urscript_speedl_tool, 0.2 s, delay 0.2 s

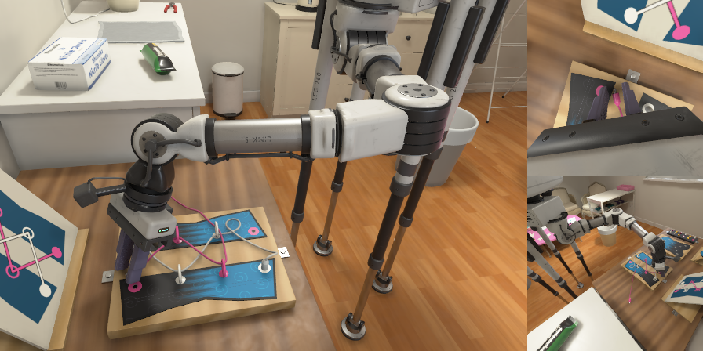R -188 467 384, -26 93 -27, -72 0 70, 25. Base. Camera 505, 4 58 82, 100 -6 0

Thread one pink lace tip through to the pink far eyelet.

speedl(in_tool([-0.027, -0.004, -0.014, 0.01, 0.49, 0.00]), a=5)
rq_move(196)
set_base([0.000, 0.000, 0.00])
